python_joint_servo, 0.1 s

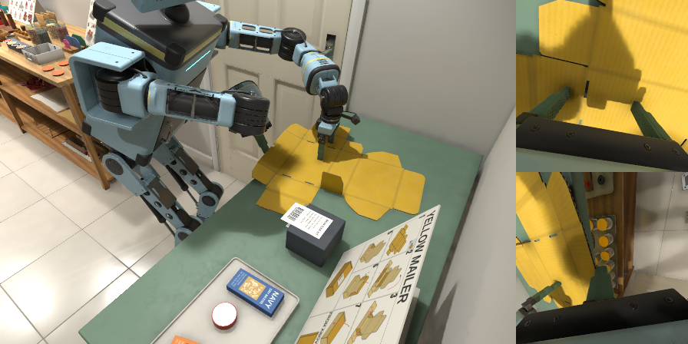R joints 110 -5 -112 112 -126 93 44, 365 48 24, 48 -10 -87, -86 17 -49, 0. L joints 109 23 -100 76 -94 75 -136, 573 131 15, 0 0 -100, -18 -98 0, 110. Torso joints 402. Base. Camera 626 -886 715, -23 74 -64, 96 29 0
right.servo_j([1.926, -0.087, -1.960, 1.951, -2.196, 1.625, 0.776])
right.gripper.move(0.000)
left.servo_j([1.897, 0.402, -1.747, 1.329, -1.648, 1.313, -2.377])
left.gripper.move(0.110)
torso.move(0.402)
base.move(0.000, 0.000, 0.000)

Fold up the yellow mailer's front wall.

right.servo_j([1.973, -0.046, -1.915, 1.959, -2.161, 1.626, 0.727])
left.servo_j([1.876, 0.390, -1.760, 1.306, -1.655, 1.299, -2.396])
